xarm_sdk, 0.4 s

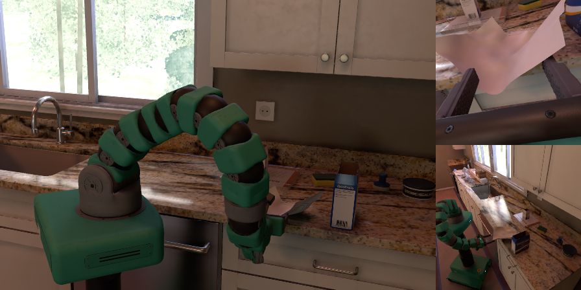R 475 -107 64, 70 70 -13, 71 -70 3, 80. Camera -260 -1191 619, 44 86 -26, 89 -45 3
arm.set_servo_cartesian([475.1, -107.0, 64.2, 166.8, -82.1, 58.2])
arm.set_gripper_position(615)

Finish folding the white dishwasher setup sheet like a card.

arm.set_servo_cartesian([459.8, -116.5, 78.3, 156.5, -76.8, 69.6])
